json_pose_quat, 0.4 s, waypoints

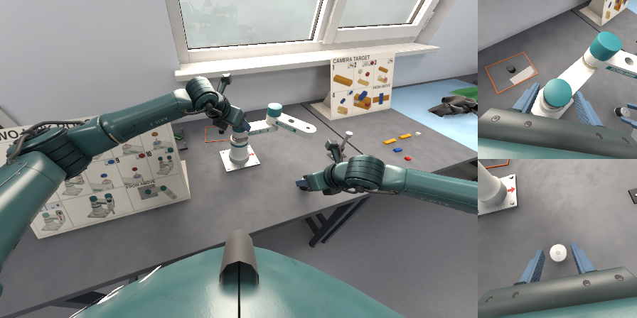R 452 -226 52, 53 18 -83, 32 -95 0, 52. L 602 2 174, 55 -40 -73, -59 -81 0, 67. Base. Head 0 45. Camera 111 0 496, 71 0 -71, 0 -100 0
{"right": {"position": [0.452, -0.226, 0.052], "rotation": [0.049, -0.943, -0.157, -0.290], "gripper": 0.052}, "left": {"position": [0.602, 0.002, 0.174], "rotation": [0.112, 0.884, -0.291, 0.348], "gripper": 0.067}, "base": [0.000, 0.000, 0.000], "head": [0.001, 0.787]}

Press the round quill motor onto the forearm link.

{"right": {"position": [0.451, -0.226, 0.035], "gripper": 0.024}, "left": {"position": [0.601, 0.001, 0.203], "rotation": [0.109, 0.886, -0.292, 0.343]}}
